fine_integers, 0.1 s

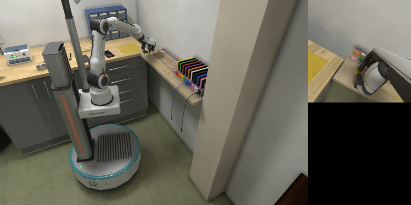R 496 479 928, 0 16 -99, 96 28 5, 2, tips 24 50 155, 26 81 157, 9 64 89, -15 61 79, -31 59 72. Base. Camera 232 -1282 1728, 14 78 -61, 98 -18 -1
49613,47875,92839,-18199,-24401,-1962,154,2435,4981,15507,2567,8098,15676,912,6431,8884,-1469,6097,7911,-3114,5925,7198,0,0,0

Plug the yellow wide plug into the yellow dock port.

49530,47476,95194,-18495,-24195,-1953,0,2597,6130,14962,2785,7068,15108,915,6434,8872,-1466,6088,7905,-3039,5916,7198,8,7,1
